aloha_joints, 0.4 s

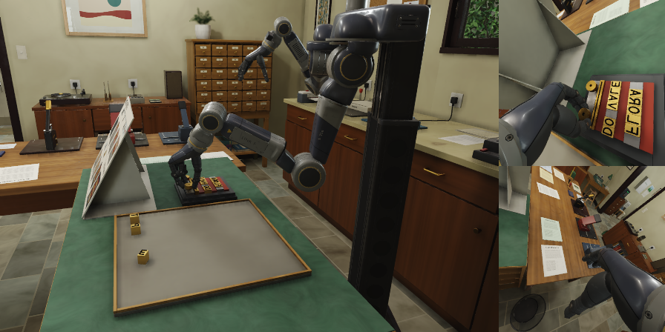R joints 93 72 -43 122 75 -108 27, 340 -401 312, 0 0 -100, 97 -26 0, 96, tips 15 -12 123, 21 106 124, 4 106 125, -13 107 122, -28 104 102. L joints -1 20 4 96 14 -87 -26, 510 165 49, -6 3 -100, -90 44 7, 19, tips 16 -29 124, 24 -63 125, 6 -63 125, -10 -41 57, -21 -41 52. Torso joints 582. Base. Camera 297 1156 446, 3 -95 -32, -100 -4 2
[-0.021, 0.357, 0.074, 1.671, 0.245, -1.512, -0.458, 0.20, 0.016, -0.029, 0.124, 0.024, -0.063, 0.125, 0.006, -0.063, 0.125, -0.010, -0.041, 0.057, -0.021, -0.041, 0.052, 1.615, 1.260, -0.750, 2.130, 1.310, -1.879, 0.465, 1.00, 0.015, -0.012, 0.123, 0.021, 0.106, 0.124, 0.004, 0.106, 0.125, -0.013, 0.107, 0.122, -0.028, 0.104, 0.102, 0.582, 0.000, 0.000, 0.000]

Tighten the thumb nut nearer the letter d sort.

[0.073, 0.506, 0.079, 1.459, 0.508, -1.722, -1.074, 0.04, 0.015, -0.049, 0.117, 0.022, -0.053, 0.122, 0.006, -0.054, 0.121, -0.010, -0.042, 0.056, -0.022, -0.042, 0.051, 1.616, 1.258, -0.751, 2.131, 1.309, -1.879, 0.464, 1.00, 0.015, -0.012, 0.123, 0.021, 0.106, 0.124, 0.004, 0.106, 0.125, -0.013, 0.107, 0.122, -0.028, 0.104, 0.102, 0.582, 0.000, 0.000, 0.000]
